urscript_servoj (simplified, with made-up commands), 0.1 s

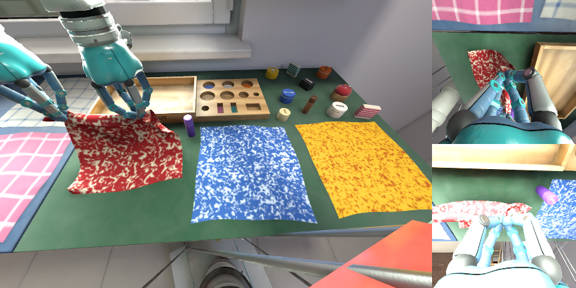R joints 75 8 -77 68 -100 82 46, 421 41 891, -10 1 -100, -88 -46 8, 0, tips 0 -7 123, 6 0 116, 0 6 123, -9 0 122. L joints 70 42 -79 88 -97 80 86, 464 188 900, -9 3 -100, 89 45 -6, 3, tips 0 10 120, 4 0 127, 0 -6 128, -2 0 124. Torso joints 520. Base. Head -22 55. Camera 143 -27 1103, 53 -21 -82, -37 -93 0
right: servoj([1.3004, 0.1409, -1.3439, 1.1853, -1.7509, 1.4368, 0.7945])
right: rq_move(255)
right: set_thumb([0.000, -0.007, 0.123])
right: set_index([0.006, 0.000, 0.116])
right: set_middle([0.000, 0.006, 0.123])
right: set_ring([-0.009, 0.000, 0.122])
left: servoj([1.2213, 0.7400, -1.3839, 1.5395, -1.6863, 1.3951, 1.5048])
left: rq_move(250)
left: set_thumb([0.000, 0.010, 0.120])
left: set_index([0.004, 0.000, 0.127])
left: set_middle([0.000, -0.006, 0.128])
left: set_ring([-0.002, 0.000, 0.124])
set_torso([0.520])
set_base([0.000, 0.000, 0.0000])
set_head([-0.3837, 0.9605])

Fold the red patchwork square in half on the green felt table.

right: servoj([1.3002, 0.1385, -1.3446, 1.1768, -1.7514, 1.4349, 0.7885])
right: set_thumb([0.000, 0.026, 0.092])
right: set_index([-0.021, 0.000, 0.090])
right: set_middle([0.000, -0.036, 0.073])
right: set_ring([0.030, 0.000, 0.078])
left: servoj([1.2281, 0.7230, -1.3815, 1.5000, -1.6801, 1.3978, 1.4825])
left: rq_move(255)
left: set_thumb([0.000, -0.016, 0.098])
left: set_index([-0.049, 0.000, 0.066])
left: set_middle([0.000, 0.048, 0.066])
left: set_ring([0.039, 0.000, 0.071])
set_head([-0.3850, 0.9579])
